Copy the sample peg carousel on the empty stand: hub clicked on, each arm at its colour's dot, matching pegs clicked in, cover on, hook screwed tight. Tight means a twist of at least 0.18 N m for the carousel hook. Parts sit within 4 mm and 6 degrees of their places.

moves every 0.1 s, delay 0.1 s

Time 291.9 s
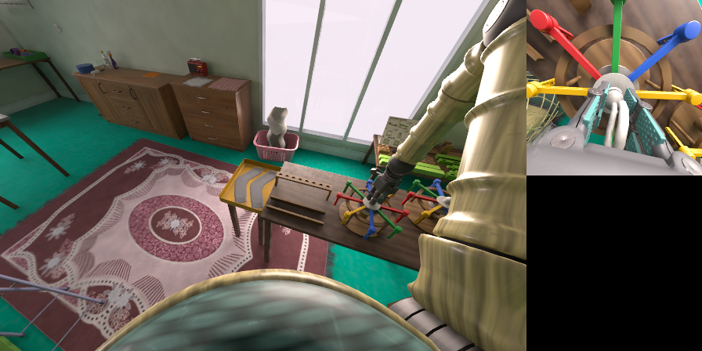C546 R634675378500600500600500509026e604508340 E492546

R498501498500554501500
R498501498500554501500
R498501498500554501500
R497501498500554501500
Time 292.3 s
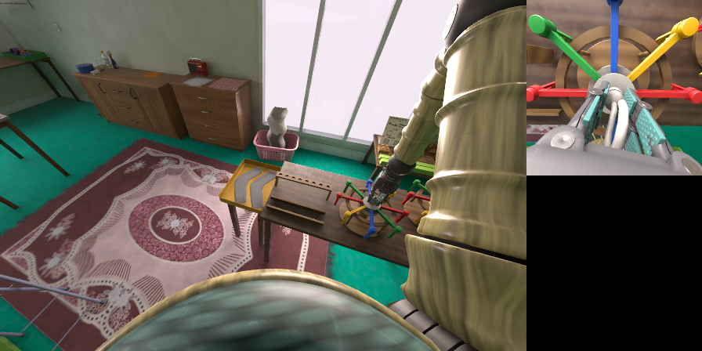C546 R634675377501600500574500433026e592509346 E492546

R497501498500554501500e465508516
R497501498501554501500
R497501498501554501500e463513515
R497501498500554501500
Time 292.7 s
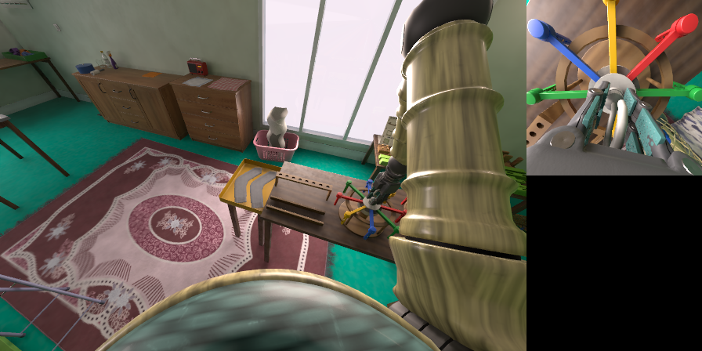C546 R634675377500600500501500400026e578514353 E492546

R497501498500553500500
R497501498500554500500
R497501498500554501500
R497502498500554501500e471517510
